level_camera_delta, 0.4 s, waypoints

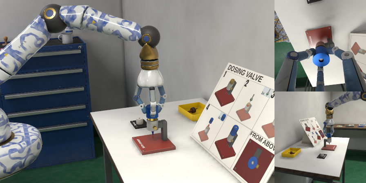R 32 403 1134, 1 100 0, 91 -1 -42, 34, tips 0 -23 146, 23 14 146, -22 13 146. Camera 1351, -1 28 96, 100 4 0

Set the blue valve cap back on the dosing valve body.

R500500501501609500485t500525487i467483479m533482478
